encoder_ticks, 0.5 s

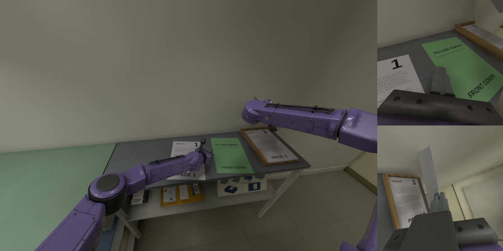R joints 143 46 30 96 19 95 -172, 627 -494 1199, 51 -81 -30, -17 -43 89, 2. L joints 79 -5 75 60 22 25 60, 631 -220 930, 62 -63 -47, -72 -70 0, 0. Torso joints 778. Base. Camera 137 -14 1509, 80 -12 -59, -15 -99 0
3670,2576,2391,3140,2269,3128,91,2,2946,1991,2901,2728,2300,2335,2735,0,778,0,0,2048

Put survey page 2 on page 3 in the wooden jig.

3726,2381,2020,3174,2161,2863,322,0,2947,1990,2900,2727,2303,2336,2734,0,777,0,0,2048
